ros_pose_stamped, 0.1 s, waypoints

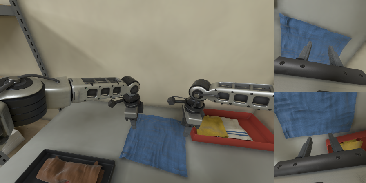R 465 -255 99, 7 2 -100, 96 -26 6, 49. L 532 -38 98, 11 -10 -99, 97 -22 13, 48. Base. Head -6 32. Camera 129 -9 512, 85 -9 -52, -10 -100 0
right_pose: {position: {x: 0.4646, y: -0.2546, z: 0.0986}, orientation: {x: 0.794, y: 0.607, z: 0.031, w: 0.014}}
right_gripper: {position: 0.0488}
left_pose: {position: {x: 0.5320, y: -0.0385, z: 0.0978}, orientation: {x: 0.781, y: 0.620, z: 0.013, w: 0.073}}
left_gripper: {position: 0.0483}
base: {forward: 0.0000, left: 0.0000, turn_left: 0.000}
head: {pan: -0.100, tilt: 0.552}

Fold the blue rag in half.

right_pose: {position: {x: 0.4619, y: -0.2516, z: 0.0707}, orientation: {x: 0.793, y: 0.608, z: 0.040, w: 0.019}}
left_pose: {position: {x: 0.5371, y: -0.0381, z: 0.0707}, orientation: {x: 0.804, y: 0.593, z: 0.007, w: 0.036}}
base: {forward: 0.0000, left: 0.0000, turn_left: 0.001}
head: {pan: -0.091, tilt: 0.562}
